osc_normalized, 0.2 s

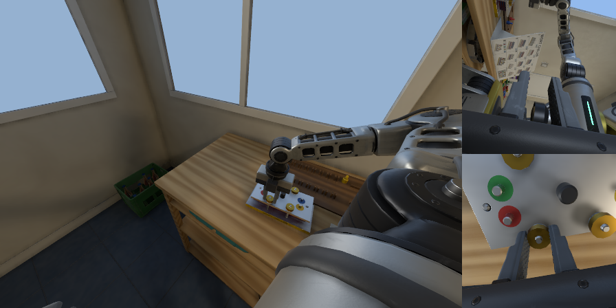R 277 -401 864, 0 0 -100, -94 -35 0, 25. L 302 102 1001, -32 -95 0, -1 0 100, 25. Base. Camera 106 -58 1319, 60 -54 -59, -67 -75 0

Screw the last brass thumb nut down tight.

[0.004, -0.003, 0.000, -0.005, 0.008, -0.663, 1.00, 0.000, 0.000, 0.000, 0.000, 0.000, 0.000, 0.55, 0.000, 0.000, 0.000]
